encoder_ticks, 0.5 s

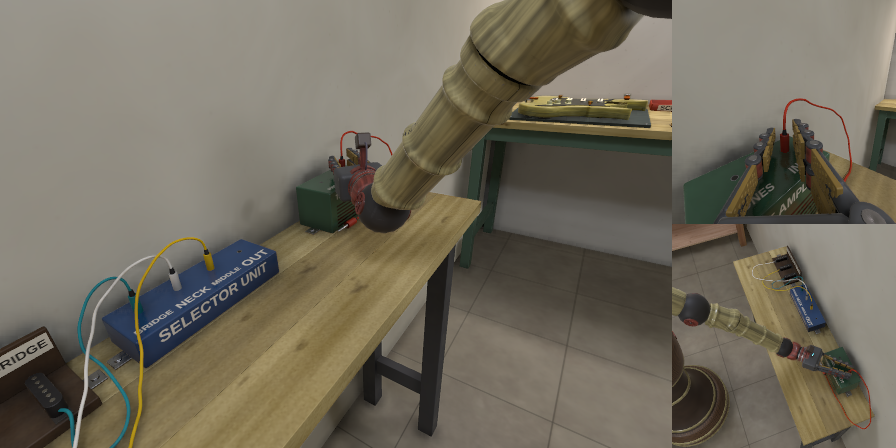R joints 38 54 67 19 -153 52 -18, 693 -637 118, 52 -86 -2, -86 -52 1, 28. Torso joints 325. Base. Camera 439 109 360, 31 -84 -45, -94 -32 -6
2476,2664,2808,2262,311,2640,1844,28,325,0,0,2048

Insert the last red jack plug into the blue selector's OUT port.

2445,2477,2892,2388,435,2605,1782,28,325,0,0,2048
